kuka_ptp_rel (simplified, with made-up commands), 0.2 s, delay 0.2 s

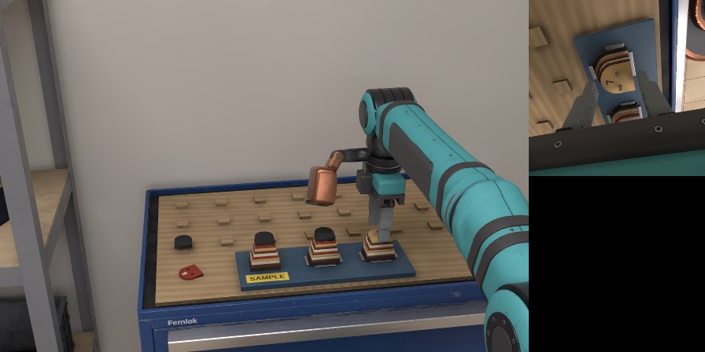R joints -24 -9 100 0 89 -90, 517 200 85, 0 0 -100, -92 -39 0, 51. Base. Camera -551 118 705, 86 24 -44, 27 -96 -1

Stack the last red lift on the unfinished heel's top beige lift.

PTP_REL {A1 -5.45, A2 0.69, A3 -0.85, A4 -0.07, A5 0.18, A6 2.30}
